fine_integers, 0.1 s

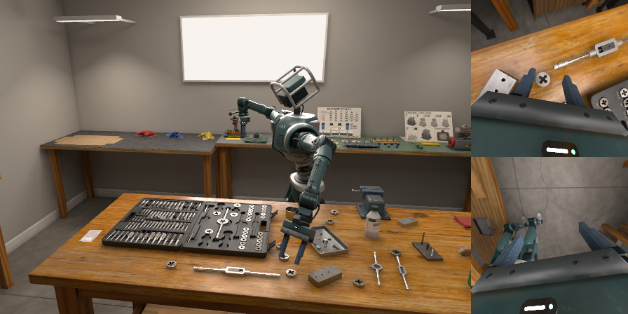R 301 -368 241, 0 1 -100, 0 -100 -1, 110. L 249 851 71, 38 37 -85, 71 -71 1, 54. Base. Camera 505 1869 756, -6 -95 -29, -100 7 -1
30056,-36800,24067,-31341,-1,-1,11000,24912,85148,7141,-26256,-10937,-7493,5369,0,0,0

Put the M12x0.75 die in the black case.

30087,-36781,24063,-31346,-1,2,11000,24188,85926,6158,-25862,-11367,-7466,5369,-10,2,2
